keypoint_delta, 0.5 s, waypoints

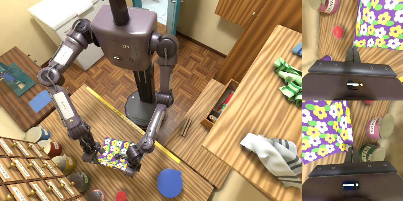R -372 925 20, -1 87 -50, -25 -48 -84, 2. L -150 917 -44, -20 87 -44, 25 48 84, 2. Base. Camera 1879, -3 91 41, 100 4 0

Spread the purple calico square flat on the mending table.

R497510487500499500502504507 L496510488502503506500499498 B500500500
